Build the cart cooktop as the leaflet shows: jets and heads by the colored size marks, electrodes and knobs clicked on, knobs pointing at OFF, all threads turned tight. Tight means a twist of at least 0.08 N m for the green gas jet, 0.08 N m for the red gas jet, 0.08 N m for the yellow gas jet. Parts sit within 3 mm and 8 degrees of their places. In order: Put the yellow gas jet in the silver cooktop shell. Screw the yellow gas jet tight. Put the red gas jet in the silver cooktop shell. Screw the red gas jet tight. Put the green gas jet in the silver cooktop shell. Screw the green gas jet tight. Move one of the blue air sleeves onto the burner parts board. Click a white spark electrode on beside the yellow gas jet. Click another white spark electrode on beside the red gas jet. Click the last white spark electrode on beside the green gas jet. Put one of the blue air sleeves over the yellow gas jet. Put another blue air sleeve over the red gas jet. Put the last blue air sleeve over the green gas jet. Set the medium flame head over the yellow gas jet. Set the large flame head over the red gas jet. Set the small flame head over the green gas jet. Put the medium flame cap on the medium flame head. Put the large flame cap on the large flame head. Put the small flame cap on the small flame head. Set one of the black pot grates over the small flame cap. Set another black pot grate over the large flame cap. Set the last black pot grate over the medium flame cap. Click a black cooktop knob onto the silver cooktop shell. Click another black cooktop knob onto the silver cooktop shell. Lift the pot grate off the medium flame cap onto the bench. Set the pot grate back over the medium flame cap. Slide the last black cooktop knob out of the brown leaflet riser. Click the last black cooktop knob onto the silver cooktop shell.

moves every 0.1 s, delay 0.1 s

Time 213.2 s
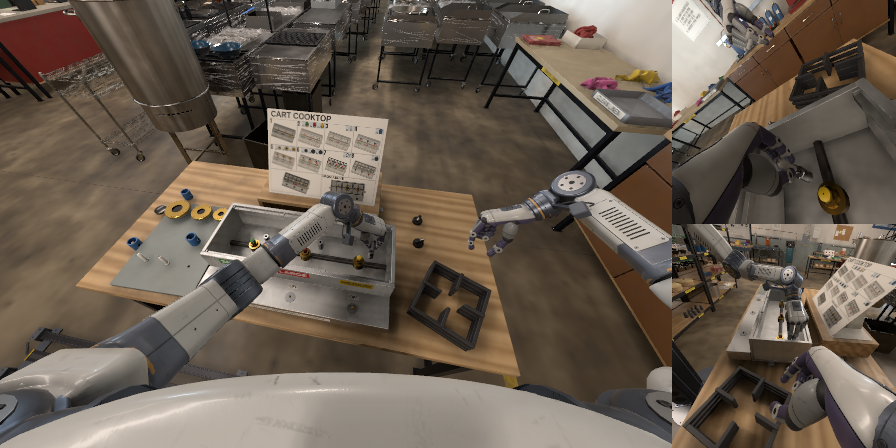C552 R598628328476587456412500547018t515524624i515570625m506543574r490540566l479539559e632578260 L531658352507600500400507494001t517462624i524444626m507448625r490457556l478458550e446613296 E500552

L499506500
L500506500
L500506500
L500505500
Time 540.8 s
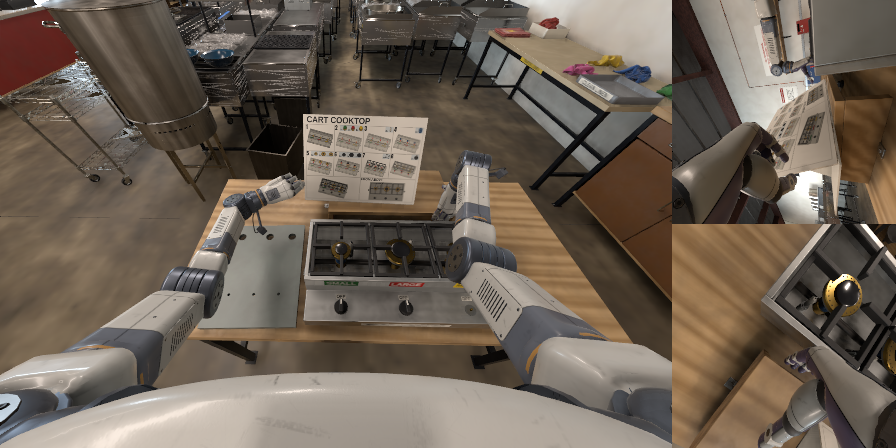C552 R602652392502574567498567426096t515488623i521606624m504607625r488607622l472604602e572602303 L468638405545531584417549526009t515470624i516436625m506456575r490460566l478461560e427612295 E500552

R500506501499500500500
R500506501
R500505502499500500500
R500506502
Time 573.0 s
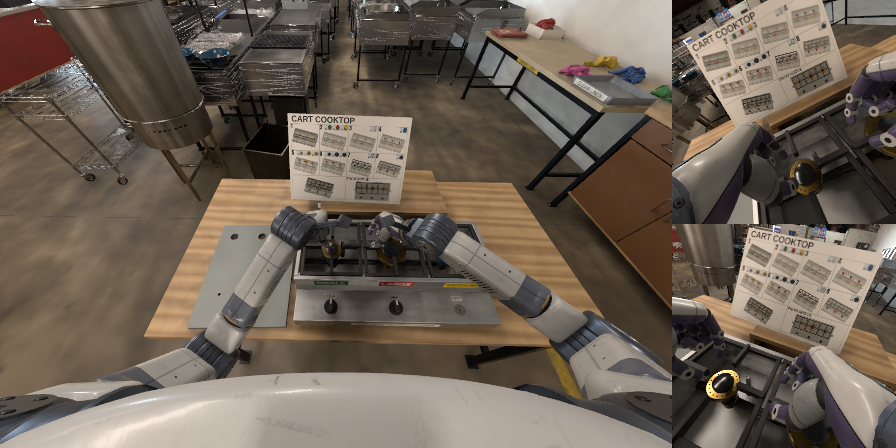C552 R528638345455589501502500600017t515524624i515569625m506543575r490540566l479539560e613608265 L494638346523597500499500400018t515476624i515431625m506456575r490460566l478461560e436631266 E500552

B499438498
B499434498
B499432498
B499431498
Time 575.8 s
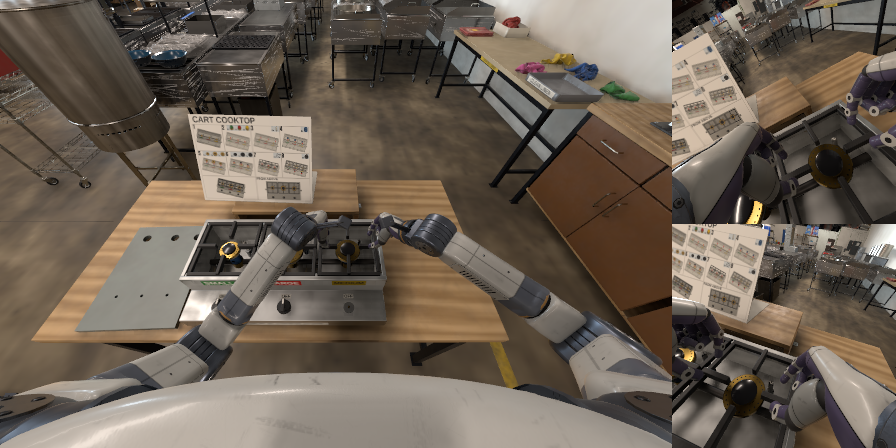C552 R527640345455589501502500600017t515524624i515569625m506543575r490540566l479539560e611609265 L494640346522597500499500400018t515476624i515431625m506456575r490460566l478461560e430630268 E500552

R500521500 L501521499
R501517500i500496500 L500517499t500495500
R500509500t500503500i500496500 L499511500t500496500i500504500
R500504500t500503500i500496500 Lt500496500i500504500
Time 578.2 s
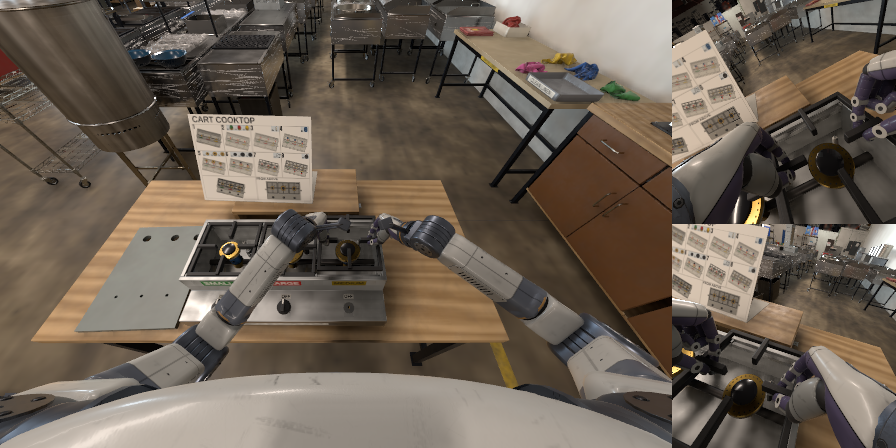C552 R527641345455589501502499600000t515536624i516555625m506544566r490540559l479540553e611609264 L494641346523597500499500400000t515464624i517445625m506456566r491460558l479460553e429629268 E500552

R500494499m500501498r500501499l500501499
hold
Lm500499499r500498499l500499499
Rr499501499l500501499
hold
R500498499
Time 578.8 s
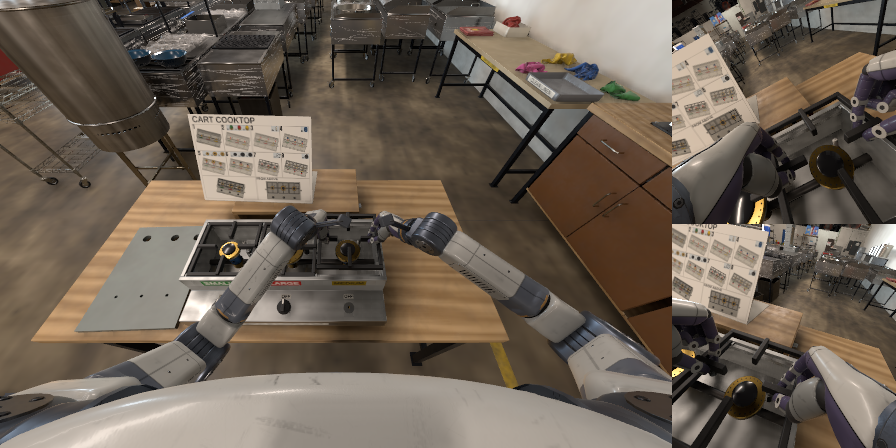C552 R527638345455589501502500600000t515536624i516555625m507545563r490542556l478542551e611608265 L494638346522597500499500400000t515464624i517445625m506455563r490458556l478458551e429629269 E500552

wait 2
R498498499 L498498501500502500500
R495498500500502500500 L495498503500503500500
R488498501500506500500 L488498508500505500500
R481498501500509500500 L481499513500508500500
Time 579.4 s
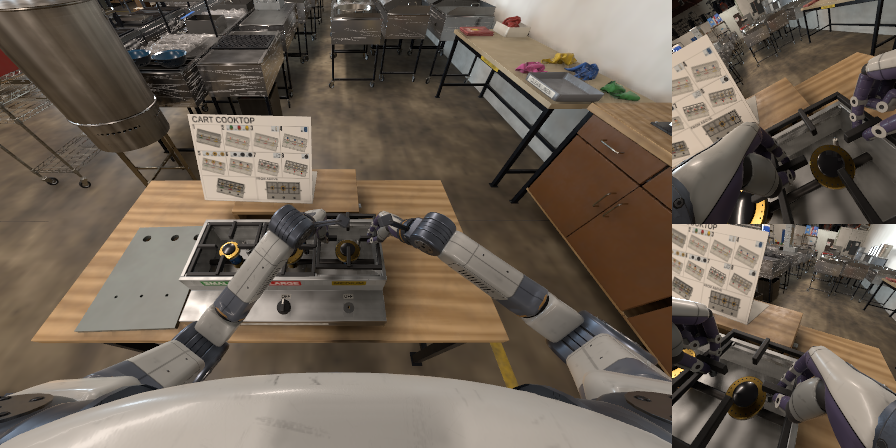C552 R526638345455589502503500600000t515536624i516555625m507545563r490542556l478542551e610609266 L493638346522597499497500400000t515464624i517445625m506455563r490457556l478458551e428629269 E500552

R473498502500511500500 L474499519500512500500
R468498504500513500500e462520512 L471499521500514500500
R465499504500515500500e456520513 L469497523500515499500
R466498504500515500500e454518513 L470498523500515499500
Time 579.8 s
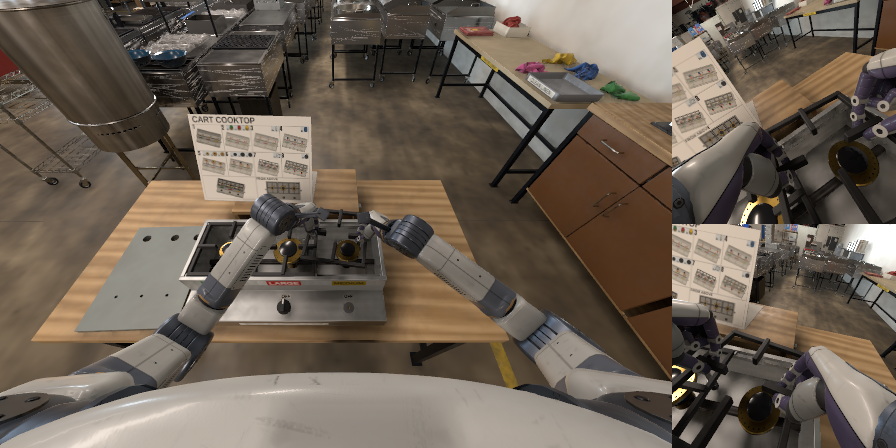C552 R517638347455589508518500598000t516536624i516555625m507545563r490542556l478542551e598617269 L484638353521598495482499402000t515464624i517445625m506455563r490457556l478458551e420625273 E500552

R465498504500515500500e452516512 L470497523501515500500
R465498504500516500500e450513512 L471497522501516500500
R464499504500515500500e449509511 L471497522501515500500
R464498505500515500500e449506510 L472498522500515500500
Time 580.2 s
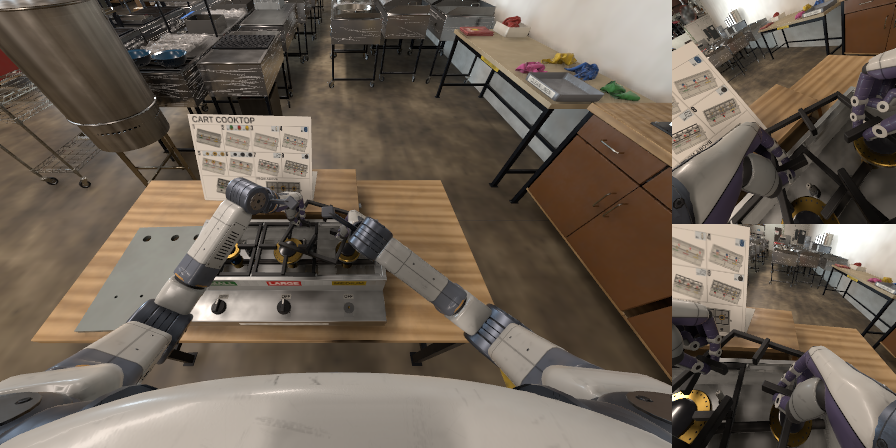C552 R502638350458589518540500592000t516536624i516555625m507545563r490542556l478542551e578623274 L472638363520597491460500408000t515464624i517445625m506455563r490457556l478458551e411618279 E500552

R463498505500515500500e449502510 L472498522500515500500
R464498504500515500500e450499509 L474498521500515499500
R470498504500512500500e459496508 L478498517500512500500
R477498503501509500500e471493510 L483498512501509500500t504472487i504524488
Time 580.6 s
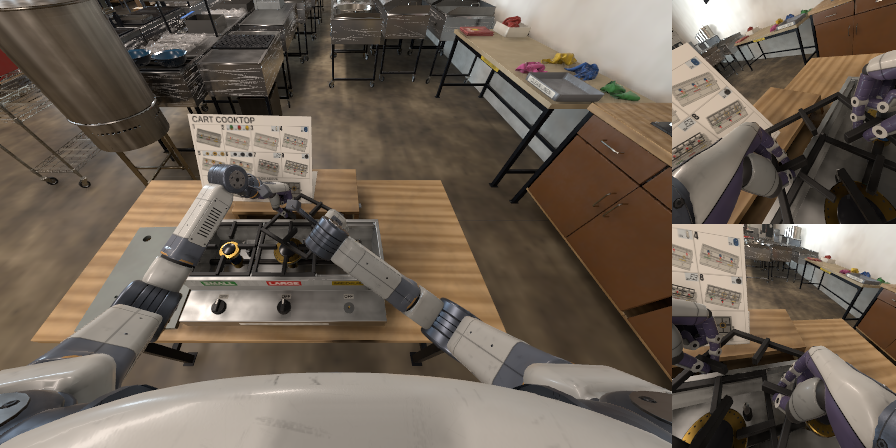C552 R488638353463589526558501581000t516536624i517555625m507545563r490542556l478542551e558625278 L461638372518597486441500419000t515464624i517445625m506455563r490457556l478458551e407611286 E500552

R488498501501505500500e486494508 L491497506501505500500
R496498499500502500500
hold
L501498499
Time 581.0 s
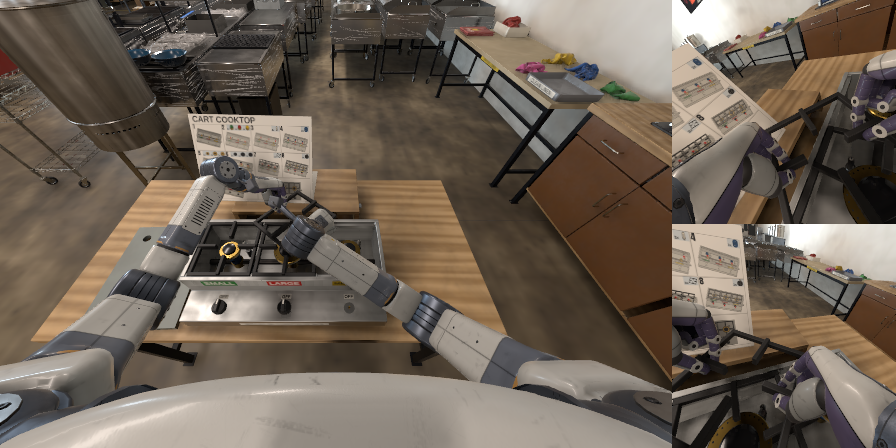C552 R481638354466589530566500576000t516536624i517555625m507545563r490542556l478542551e550623281 L456638376518597485435500424000t516463624i517445625m506455563r490457556l478458551e407608290 E500552

hold
hold
B500500498
B500498490
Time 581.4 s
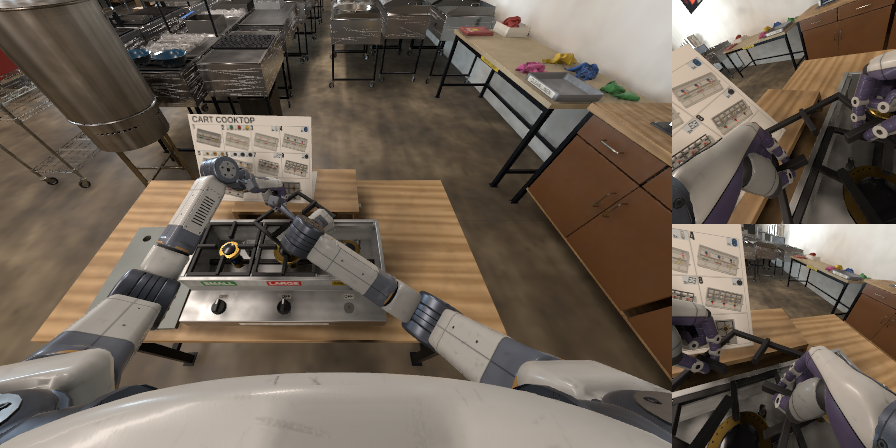C552 R481638354466589529566500576000t516536624i517555625m507545563r490542556l478542551e550623281 L456638376517597486435500424000t516463624i517445625m506455563r490457556l478458551e407608290 E500552

B500496479
B500494467
B500492457
B501489448
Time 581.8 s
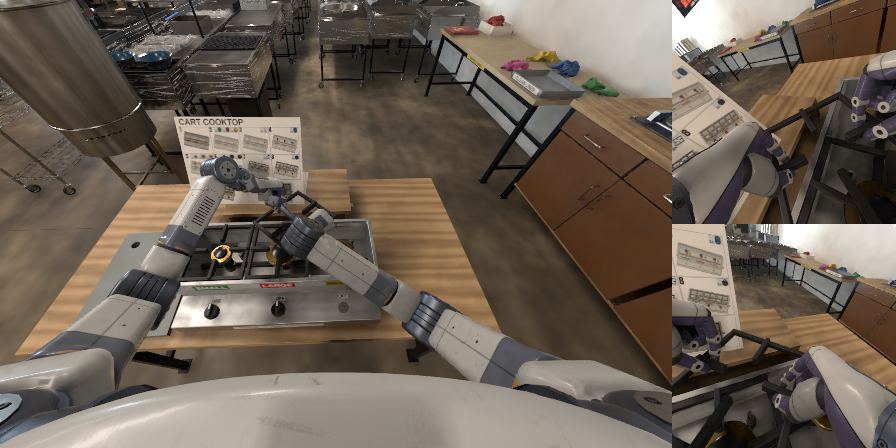C552 R481638354466589529565500576000t516536624i517555625m507545563r490542556l478542551e550623281 L456638376518597486435500424000t516463624i517445625m506455563r490457556l478458551e408608290 E500552

B501487439
B501486432
B503486426
B504485422
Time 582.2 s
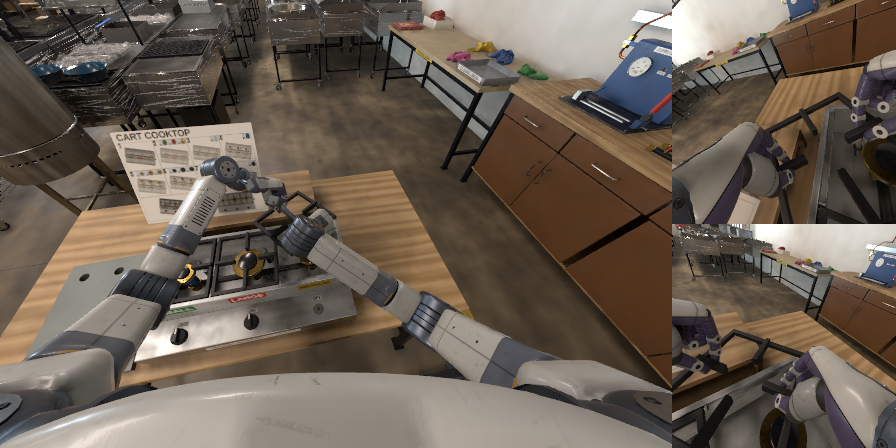C552 R481638354466589529565500576000t516536624i517555625m507545563r490542556l478542551e550623281 L456638376517597485435500424000t516463624i517445625m506455563r490457556l478458551e407608290 E500552

B504484419
B506484418
R501497498 B507484417
B507485421
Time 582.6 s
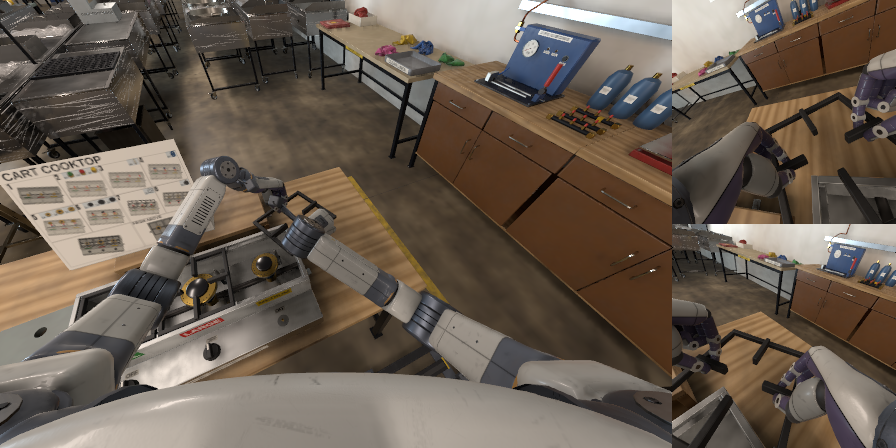C552 R481638354466589529565500576000t516536624i517555625m507545563r490542556l478542551e550623281 L456638376517597485435500424000t516463624i517445625m506455563r490457556l478458551e407608290 E500552

B508486425
B508488429
B508490435
B507492444
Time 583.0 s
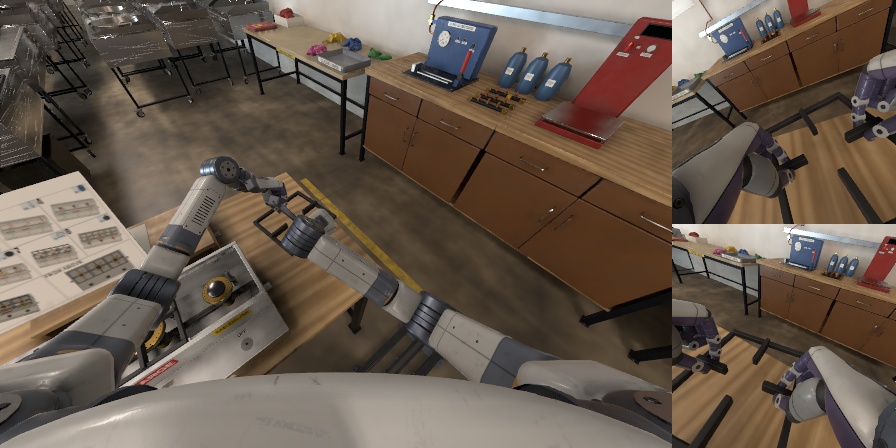C552 R481638354465589529565501576000t516536624i517555625m507545563r490542556l478542551e550623281 L456638376517597485435500424000t516463624i517444625m506455563r490457556l478458551e407608290 E500552

B506493453
B505495463
B504496473
B502498484
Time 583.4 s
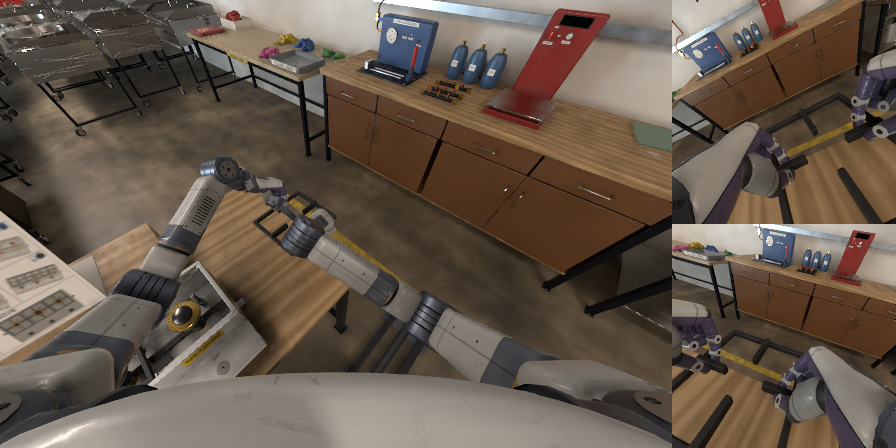C552 R481638354465589529565501576000t516536624i517555625m507545563r490542556l478542551e551623281 L456638376517597485435500424000t516463624i517444625m506455563r490457556l478458551e408608291 E500552

hold
hold
hold
hold
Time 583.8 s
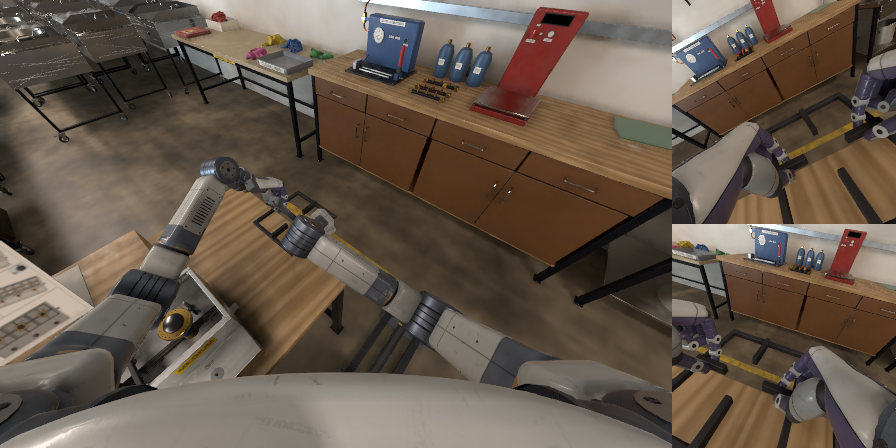C552 R481638354466589529565500576000t516536624i517555625m507545563r490542556l478542551e550623281 L456638376517597485435500424000t516463624i517444625m506455563r490457556l478458551e407608290 E500552

hold
R506504500 L506503501t505473488i504525487
R509511501 L509511502500501500500
R508523500500501500500 L508523501
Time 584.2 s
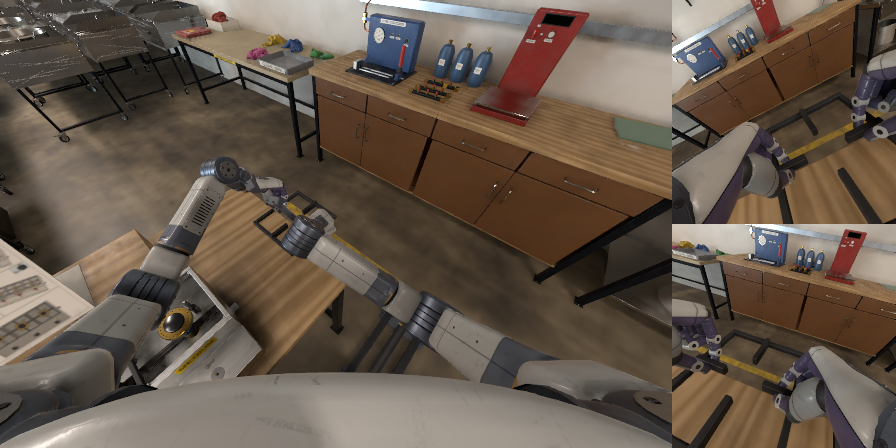C552 R481638354466589529565500576000t516536624i517555625m507545563r490542556l478542551e550623281 L456638376517597486435500424000t516463624i517445625m506455563r490457556l478458551e408608290 E500552

R503532499 L503532500
R500540498e504506490 L500539499
R500541499e504505491 L499541499
R500540499e502504492 L500540499
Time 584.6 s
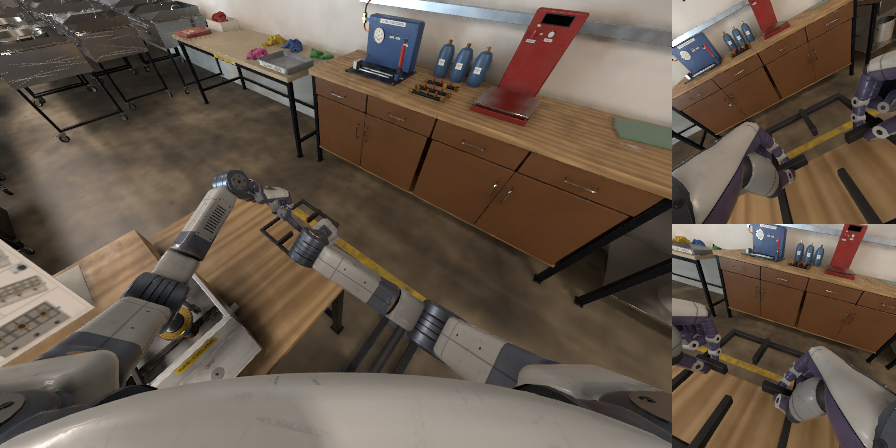C552 R484652354466589529566500575000t516536624i517555625m507545563r490542556l478542551e552625277 L458652377517597485434500425000t516463624i516445625m506455563r490457556l478458551e411611289 E500552

R501538498e500504492 L501537499
R501531498e499503494 L500531499
R500523498e499502496 L500523499
R499516499 L499516500
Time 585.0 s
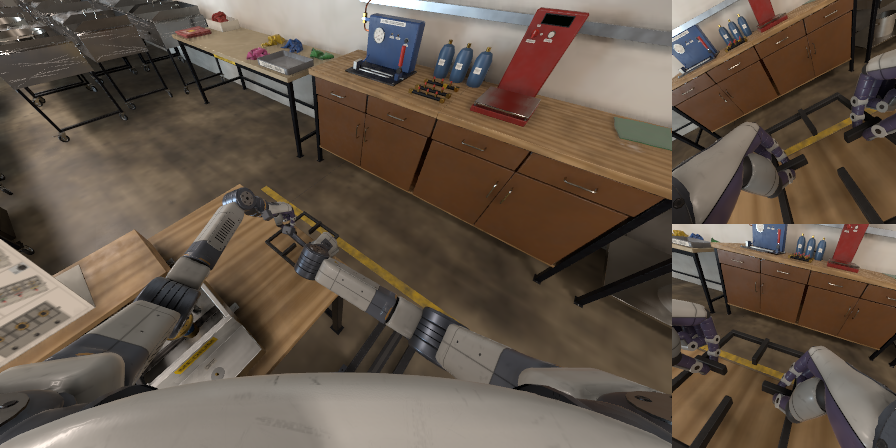C552 R484668354466589530566500575000t516536624i517555625m507545563r490542556l478542551e553627274 L459668376517597485434500425000t516463624i516445625m506455563r490457556l478458551e416614288 E500552

R500513499 L500513500
R501507499 L500506500
hold
hold
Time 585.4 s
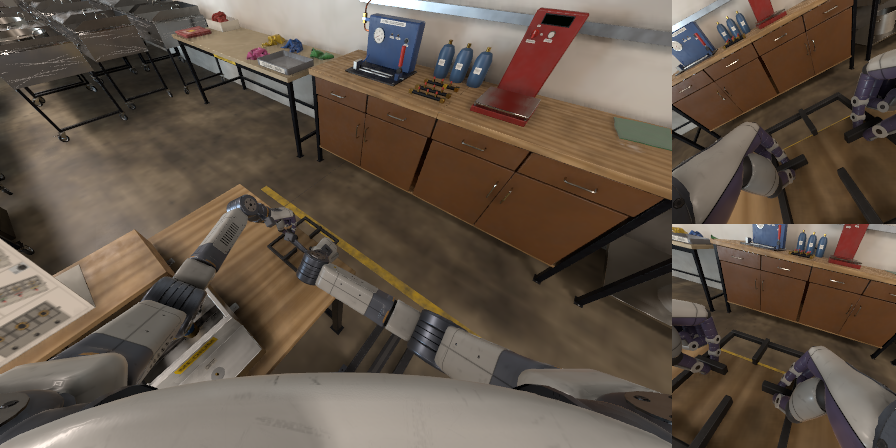C552 R484674354466589530566500575000t516536624i517555625m507545563r490542556l478542551e552627273 L459674377517597485434500425000t516463624i516445625m506455563r490457556l478458551e418615288 E500552

L500498499
R500498499
hold
R500499499 L500499500
R500501499 L500501500
R500503499 L500503500
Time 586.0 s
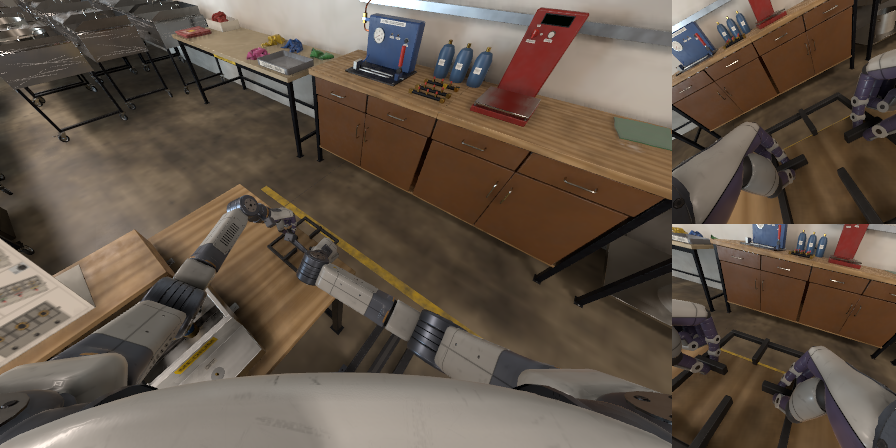C552 R484674354466589530566500575000t516536624i517555625m507545563r490542556l478542551e552627273 L458675377517597485434500425000t516463624i516445625m506455563r490457556l478458551e418615288 E500552

R500504499 L500503499
R500503499 L500503499
R500503499 L500503499
R501503499 L500503500
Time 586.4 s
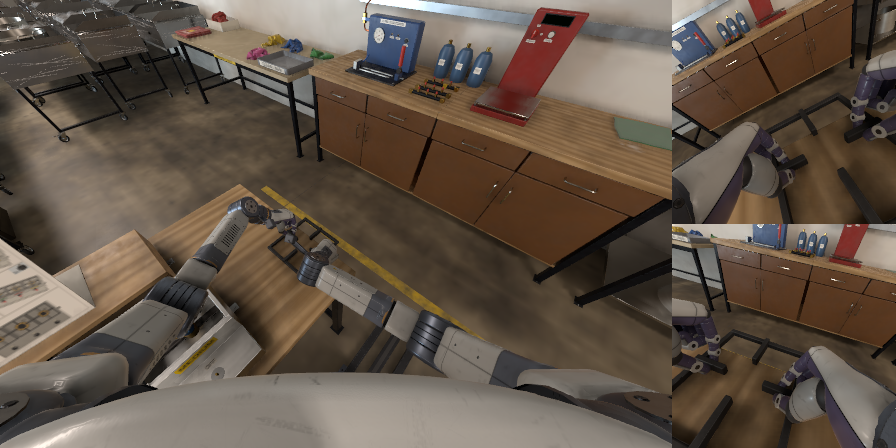C552 R484677354466589530566500575000t516536624i517555625m507545563r490542556l478542551e551628273 L458677377517597485434500425000t516463624i516445625m506455563r490457556l478458551e419615288 E500552

R501502499 L501502500t504473488
R500498499 L500498499
R500498499
hold
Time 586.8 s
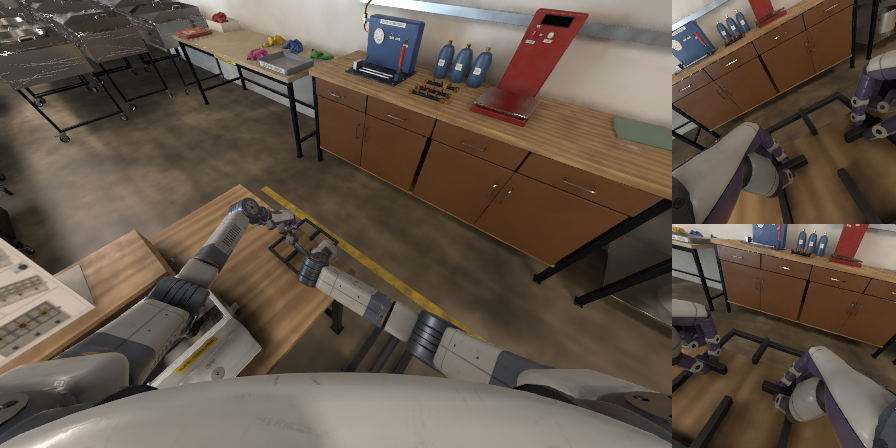C552 R484678355466589530566500575000t516536624i517555625m507545563r490542556l478542551e551628273 L458677377517597485434500425000t516463624i516445625m506455563r490457556l478458551e419615289 E500552

L500498500
hold
hold
R500499499 L500499500
hold
hold
R500500499
L500500500
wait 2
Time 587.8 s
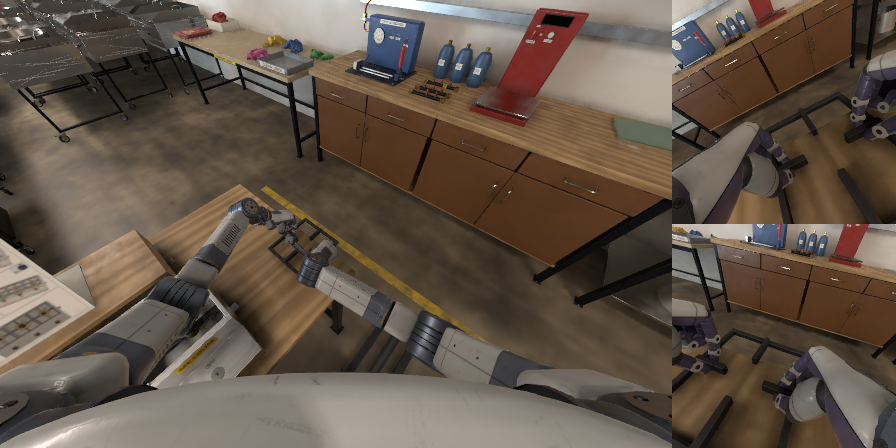C552 R483678354466589530566500575000t516537624i517555625m507545563r490542556l478542551e551628273 L458677377517597485434500425000t516463624i516445625m506455563r490457556l478458551e419615289 E500552

R501500500 L501500501
R502500501 L502500502
R503500502 L502500502
R503500503 L502500502
Rt502526488r500501500
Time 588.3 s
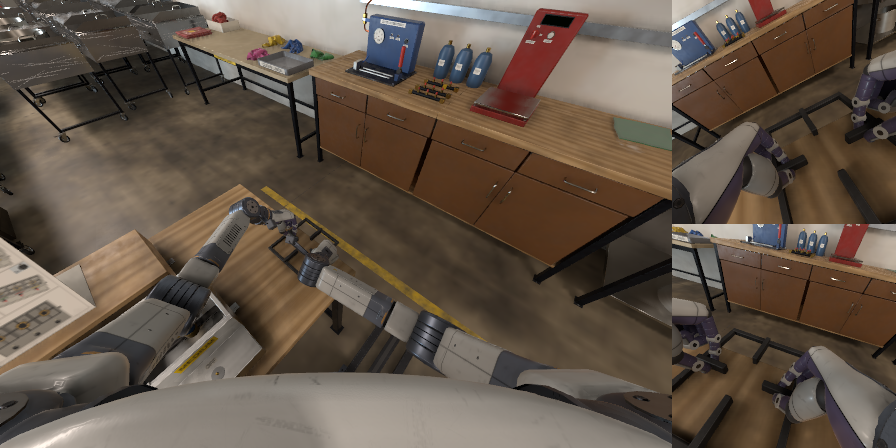C552 R484678355466589530566500575000t516536624i517555625m507545563r490542556l478542551e551628273 L459677377517597485434500425000t516463624i516445625m506455563r490457556l478458551e420615290 E500552

L501500501
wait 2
Rt501514495i502487495 Lt501486495i502513495
Rt500500501i500499500 Lt500501500i500501500
Rt500498500i500502500 Lt500502500i500498500
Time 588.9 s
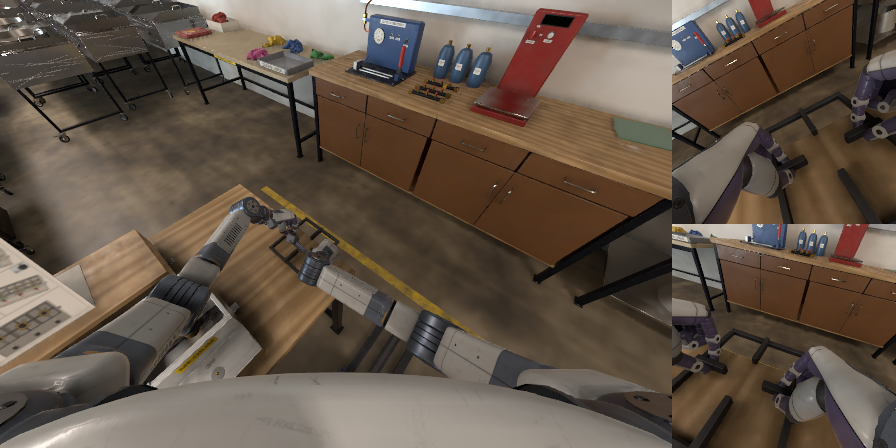C552 R484678355466589530566500575000t516536624i517555625m507545563r490543556l478542551e551628273 L459677378517597485434500425000t515464624i516444625m506455563r490457556l478458551e420614290 E500552

Rt500496500i500504500 Lt500504500i499496500
Rt500490499i499511499m500500502r500499502l500499501 Lt500509500i499489500m500500502r500501502l500501501
Rt499487500i499514500m500500504r500500504l501497503 L500500500t500512500i499487500m500502506r500503503l501503503
R500499500t499487500i499510500m500499504r500499504l500499504 L500499500t500512500i499491500m500501504r500502506l501502505
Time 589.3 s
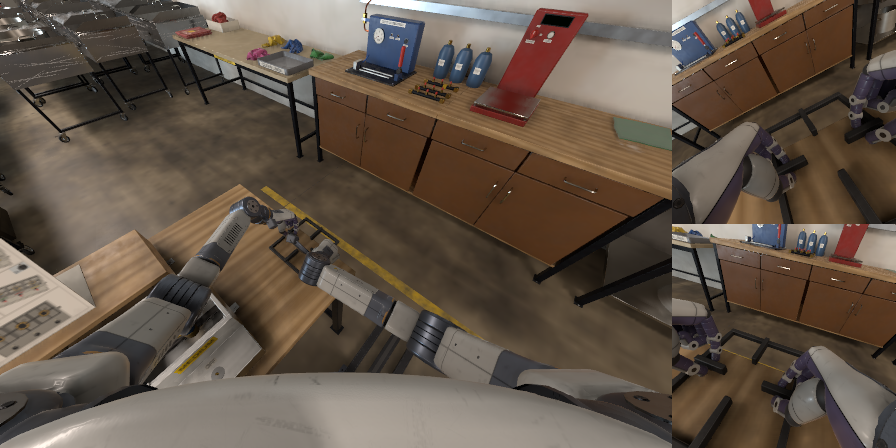C552 R484678355466589530566500575006t516532624i516560625m507545563r490543556l478542551e551628273 L459677378517597486434500425006t515468624i516440625m506454563r490458556l478458551e420614290 E500552

R500497500t498491500m500499507r500498506l501499503 L500497500t500509500i500496500m500501507r500501504l500501503
R500490500t499499500i499501500m500499507r500498505l501499506 L500490500t500501500m500500505r500500503l500500502
R499484500t500503500r500499504 L500484500t500497500m500500505r500500502l500500502
R499478500t500505500 L500479500r500500502
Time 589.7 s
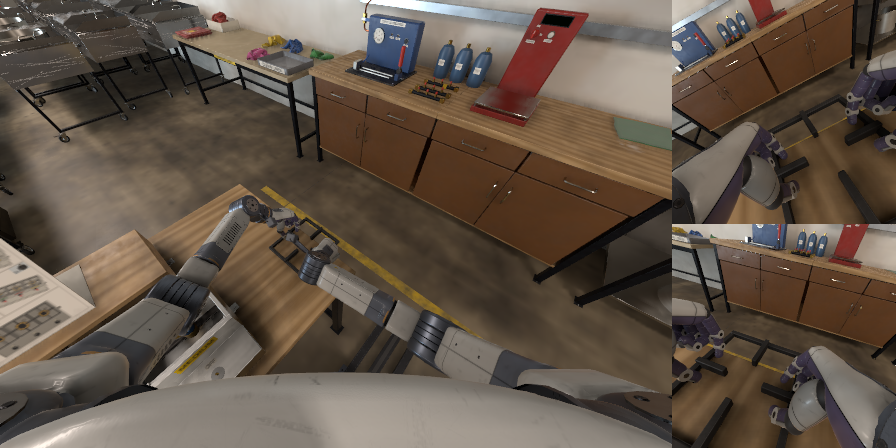C552 R484675355466589530566500575022t515520624i515570625m507543572r490540564l479539557e552628273 L459675378517597486434500424021t515479624i515430625m506456572r490460562l478461556e419614290 E500552

R500477500i500499500m500500502r500500502 L500478499m500500502r500500502
R500478500 L499478500r500500502l500500502
R500482501 L500481500r500500502
R500489501e503498505 L500488501r500500502
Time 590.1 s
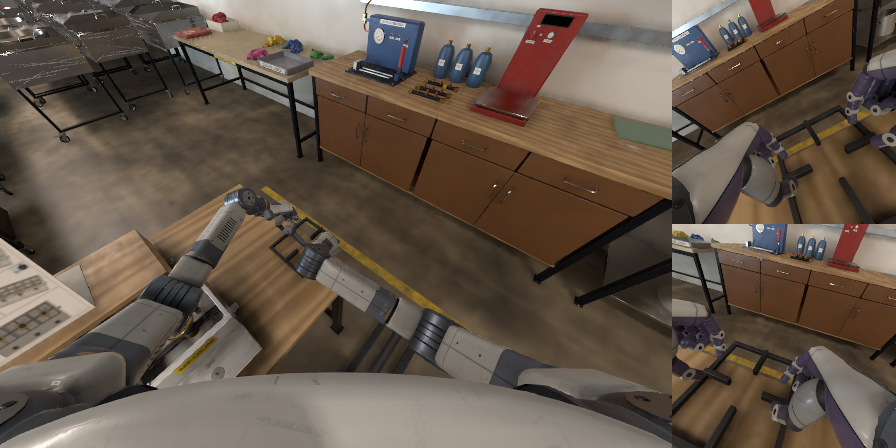C552 R484666355466589530566500575018t515524624i515570625m507543574r490540566l479539559e552627274 L459666378517597486434500424018t515476624i515430625m506456574r490460564l478461558e416614289 E500552

L500496500l501500501
hold
hold
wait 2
R505491499 L500490500
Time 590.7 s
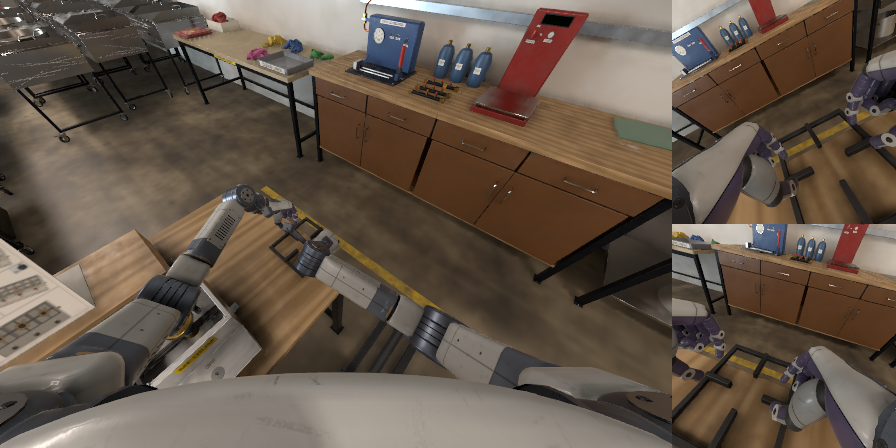C552 R484664355466589530566500575017t515524624i515569625m507543574r490540566l479539559e553627275 L459664378517597485434500425018t515476624i515430625m506456574r490460566l479461559e415613289 E500552

R512481498 L500481500500499501500
R520470498 L502480498502496504500
R525464498500499500500 L506488496504492507500
R531463500503494498500e533495505 L507494494506488509500
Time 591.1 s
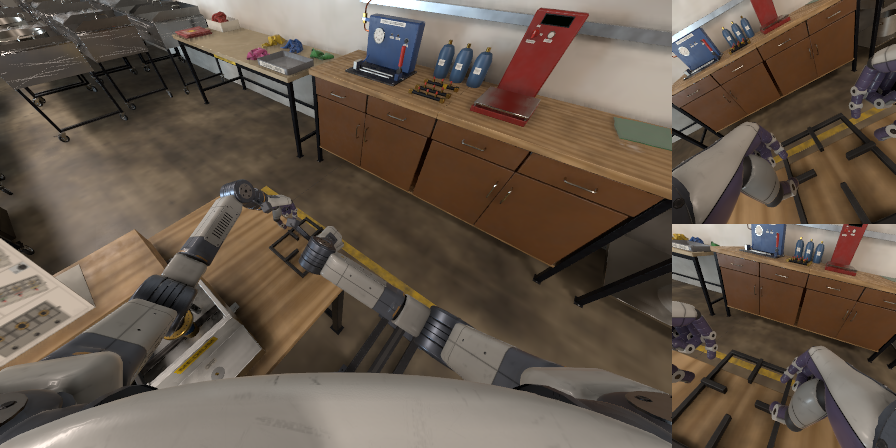C552 R489657355466589530566500575017t515524624i515569625m507543574r490540566l479539559e557627275 L459658378515598487436500423018t515476624i515430625m506456574r490460566l479461559e413613288 E500552

R534467501506489495500e543492505 L507498494507487510500
R537471503508485493500e549489503 L508501495506488509500
R538473504509484493500e552486501 L508501496505490507500
R539474505509484493500e554482499 L504500498503494505500
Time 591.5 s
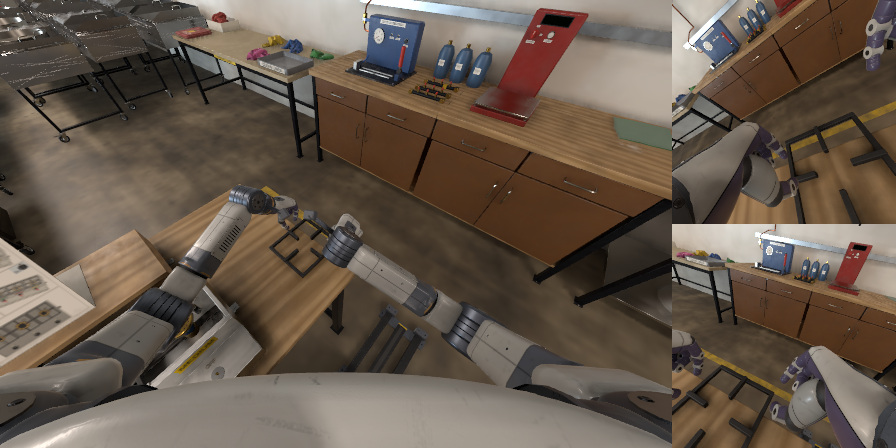C552 R502643355467589532555491583017t515524624i515569625m507543574r490540566l479539559e573624276 L462657376504600497450500413018t515476624i515430625m506456574r490460566l479461559e413617283 E500552

R539474505509483493500e555478497
R539474505509483493500e554475495
R539475504509483493500e554470493
R539475504509484492500 L500500500
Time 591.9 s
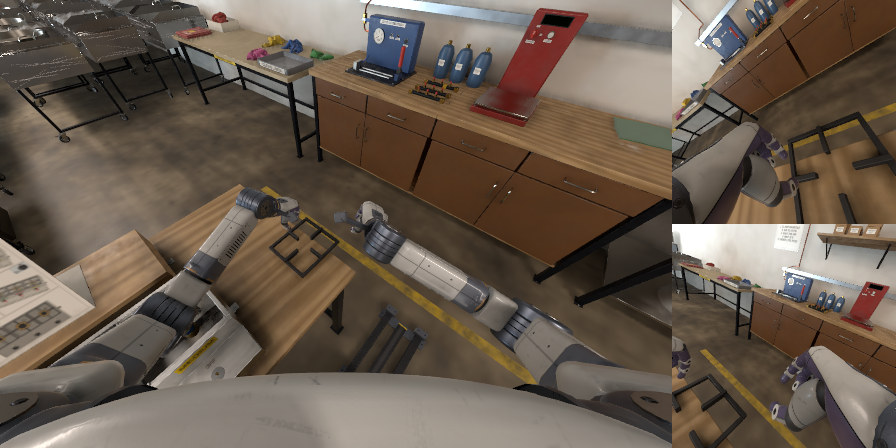C552 R518632357469588535533475591017t515524624i515569625m507543574r490540566l479539559e595616275 L462657375500600500455500411018t515476624i515430625m506456574r490460566l479461559e413618282 E500552

R539474504509484493500
R540474504509483493500
R540474504509483493500
R539474505509484493500
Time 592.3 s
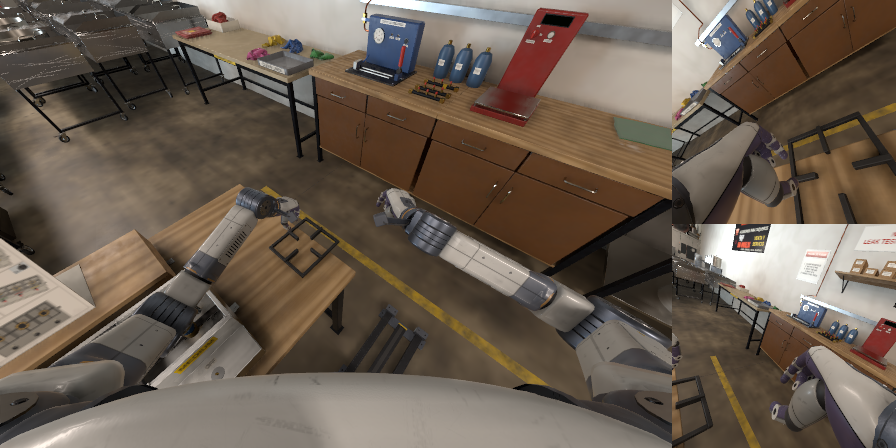C552 R535622358470587539507461592017t515524624i515569625m507543574r490540566l479539559e616601269 L462657375500600500455500411018t515476624i515430625m506456574r490460566l479461559e413618282 E500552

R539474505509484493500
R539475505509483493500
R539476504509483493500
R534478504508486494500
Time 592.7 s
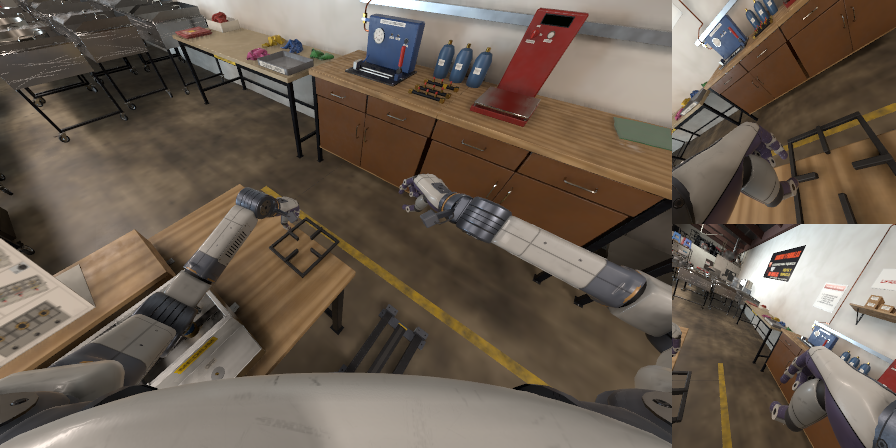C552 R551611360469585543481450585017t515524624i515569625m507543574r490540566l479539559e631582261 L462657375500600500455500411018t515476624i515430625m506456574r490460566l479461559e413618282 E500552

R529481503506488495500
R524484503505489496500
R519487503504492497500
R514491502503495498500
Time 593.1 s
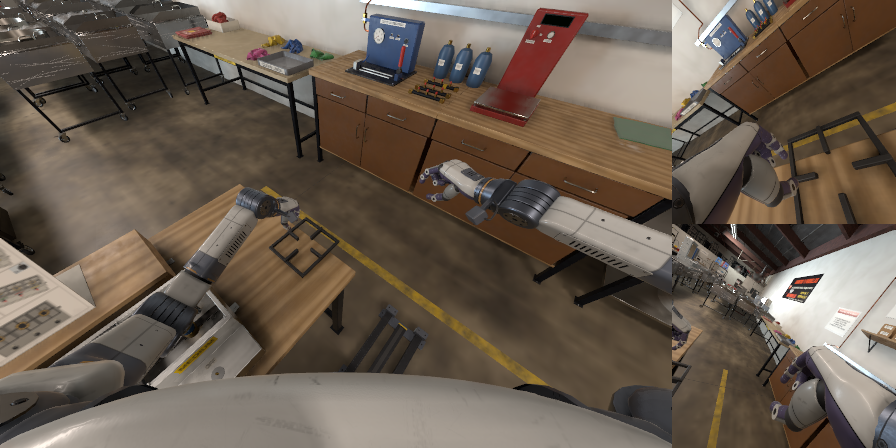C552 R563603361468583545462445574017t515524624i515569625m507543574r490540566l479539559e637565256 L462657375500600500455500411018t515476624i515430625m506456574r490460566l479461559e413618282 E500552

R510494501502496498500
R509495501502496498500e502486499
R510495501502496498500e501492498
R508495501502497499500e501497497
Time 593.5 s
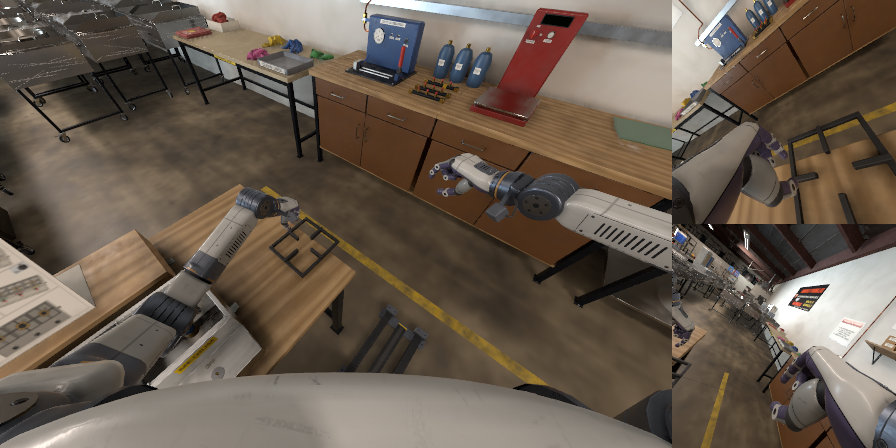C552 R569600362468582546455443569017t515524624i515569625m507543574r490540566l479539559e638558255 L462657375500600500455500411018t515476624i515430625m506456574r490460566l479461559e413618282 E500552

hold
hold
hold
hold
hold
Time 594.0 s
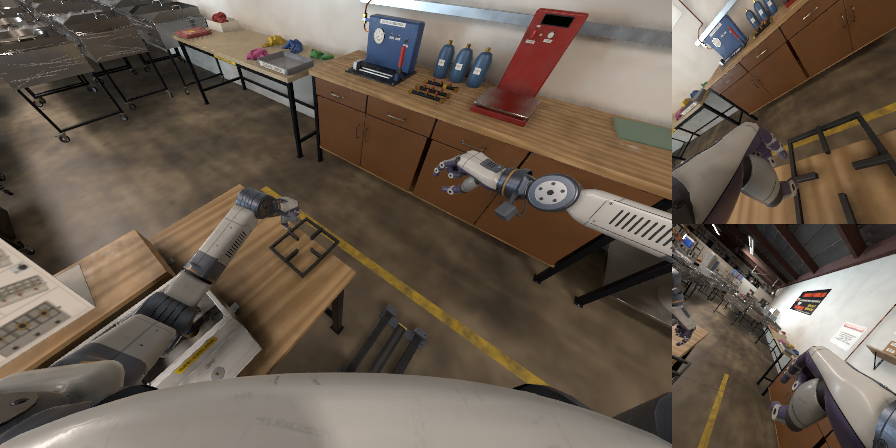C552 R571598362467582547453443567017t515524624i515569625m507543574r490540566l479539559e638557254 L462657375500600500455500411018t515476624i515430625m506456574r490460566l479461559e413618282 E500552

Lt503498500i499497500m500500501
Lt525486498i500484501m499500513r500500502l500500501
Lt546467487i502455493m498478542r498493531l500502511
Lt548449470i507439479m496427547r494454554l493483538
Lt525440457i507449476m499396517r489410538l482442541
Lt498449460i509472482r492406504l480418514
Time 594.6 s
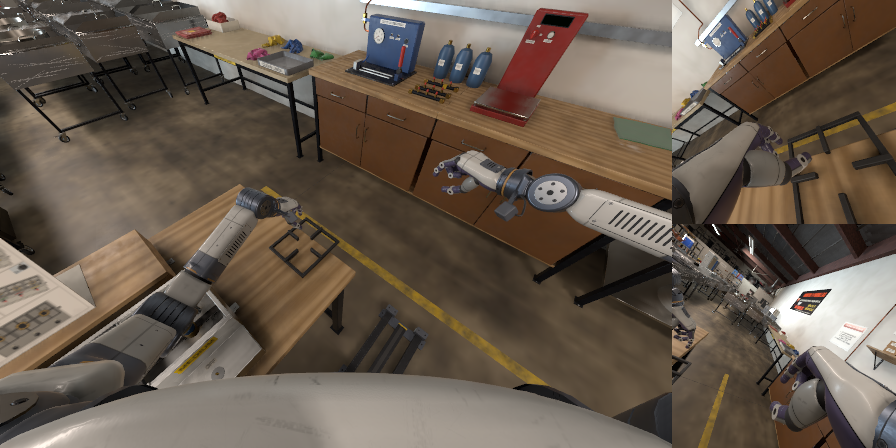C552 R571598362467582547453443567017t515524624i515569625m507543574r490540566l479539559e638557254 L462657375500600500455500411021t560448614i517389620m504436616r489454598l479462574e413618282 E500552

Li506490492r498438480l486436493
Lt490486488i504497496m501488489r501482489l494475488
Lt495496498i500512507m500503501r501501500l498494495
Lt502502501i498536511m500528512r503520511l500505502
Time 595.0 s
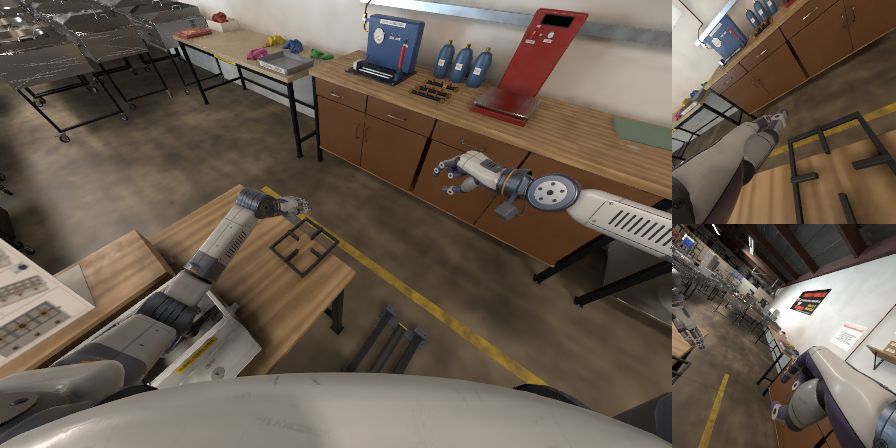C552 R571598362467582547453443567017t515524624i515569625m507543574r490540566l479539559e638557254 L462657375500600500455500411027t559398574i526361602m504352607r481360602l460383592e413618282 E500552

Lt503504504i497548506m500552511r504540510l505522507
Lt503505505i498541498m500553500r505549501l509540504
Lt505505504i499525492m500536493r503540493l508537498
Lr502519493l505523494
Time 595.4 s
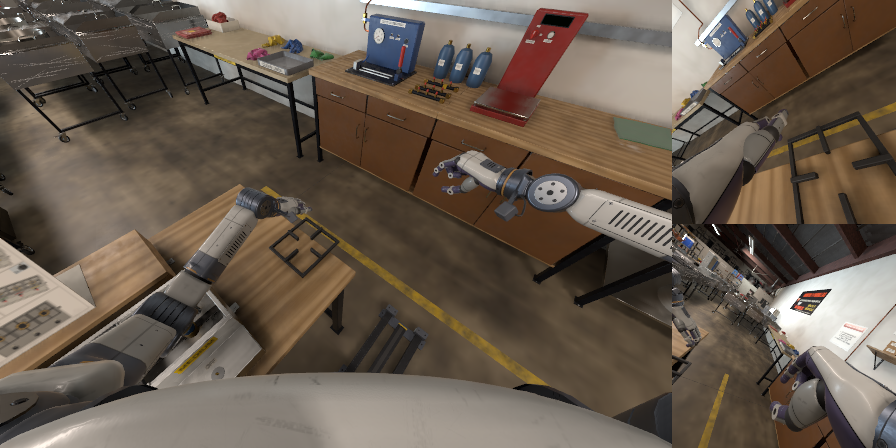C552 R571598362467582547453443567017t515524624i515569625m507543574r490540566l479539559e638557254 L462657375500600500455500411000t561400577i523409610m504400618r485400614l463406599e413618282 E500552

Lm500506498r500507496
Lt501501501r500503498l501505497
Lr500502499 B499500496
B497502484
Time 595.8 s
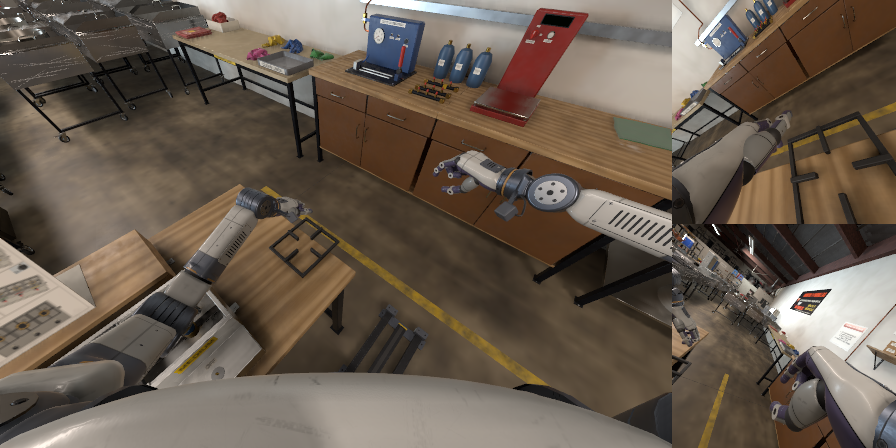C552 R571598362467582547453443567017t515524624i515569625m507543574r490540566l479539559e638557254 L462657375500600500455500411000t564404579i523420605m504416612r487421606l469429592e413618282 E500552

B495505466
B492507449
B490508439
B489508438
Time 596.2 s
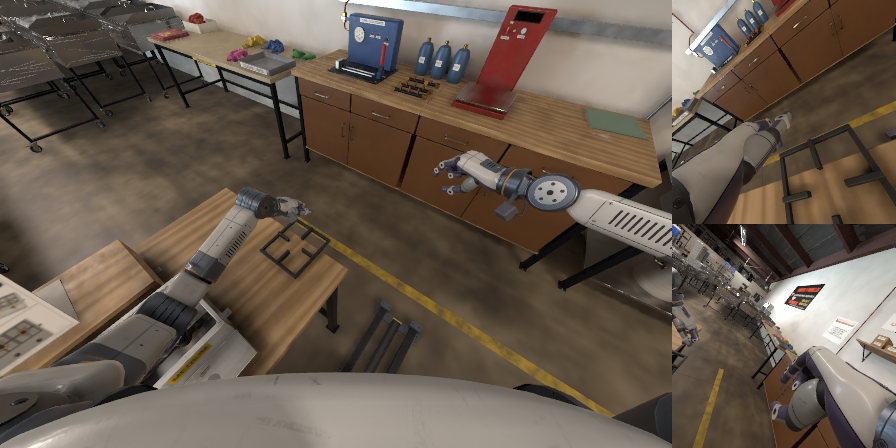C552 R571598362467582547453443567017t515524624i515569625m507543574r490540566l479539559e639557250 L462657375500600500455500411000t564404580i523420605m504416612r487422606l469431591e415618282 E500552

B490506445
B492504459
B496502478
hold
